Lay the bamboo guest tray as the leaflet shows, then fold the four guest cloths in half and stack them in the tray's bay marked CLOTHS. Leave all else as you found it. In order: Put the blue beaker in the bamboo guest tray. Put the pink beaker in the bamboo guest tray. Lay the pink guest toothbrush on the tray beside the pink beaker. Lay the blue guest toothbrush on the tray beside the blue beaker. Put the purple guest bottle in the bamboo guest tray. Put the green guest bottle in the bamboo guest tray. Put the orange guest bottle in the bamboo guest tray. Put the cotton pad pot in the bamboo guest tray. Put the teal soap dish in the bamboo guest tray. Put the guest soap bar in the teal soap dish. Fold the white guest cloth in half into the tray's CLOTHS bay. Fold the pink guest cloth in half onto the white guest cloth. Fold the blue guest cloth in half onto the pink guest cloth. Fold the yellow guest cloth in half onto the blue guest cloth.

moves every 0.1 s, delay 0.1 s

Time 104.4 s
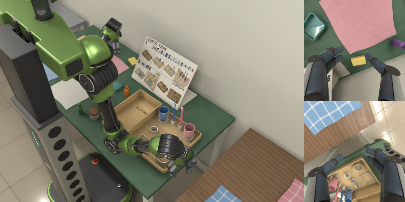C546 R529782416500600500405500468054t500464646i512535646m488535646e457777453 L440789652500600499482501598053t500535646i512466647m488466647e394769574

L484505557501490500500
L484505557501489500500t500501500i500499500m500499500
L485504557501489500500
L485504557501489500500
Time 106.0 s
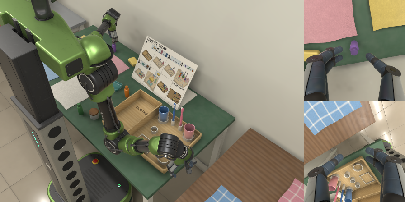C546 R529782416500600500405500468054t500464646i512535646m488535646e457777453 L431799695500600500457500590056t500537646i512464647m488464647e399751602

hold
hold
L500502499
L500504500t500499500i500501500m500501500
L500509500
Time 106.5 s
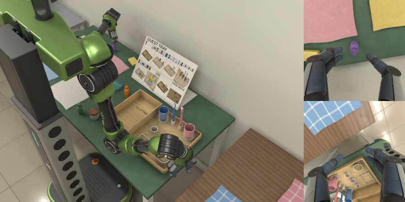C546 R529782416500600500405500468054t500464646i512535646m488535646e457777453 L431800695500600500456500590056t500537646i512464647m488464647e399751602

L500514500
L500519500t500496500i500503500m500503500
L501523500t500497500
L501523500t500497500
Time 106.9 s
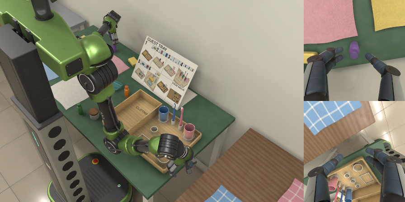C546 R529782416500600500405500468054t500464646i512535646m488535646e457777453 L431806695500600500456500590050t500534646i512467647m488467647e399751602

L501520501t500499500i500501500
L500515500i500501500
L500510500
L499506500
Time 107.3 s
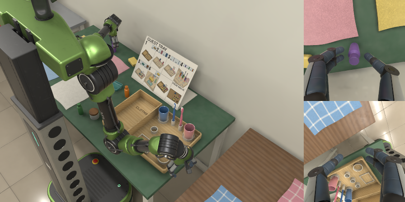C546 R529782416500600500405500468054t500464646i512535646m488535646e457777453 L431811695500600500456500590049t500533646i512468647m488467647e399750603

hold
hold
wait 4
L500499498
hold
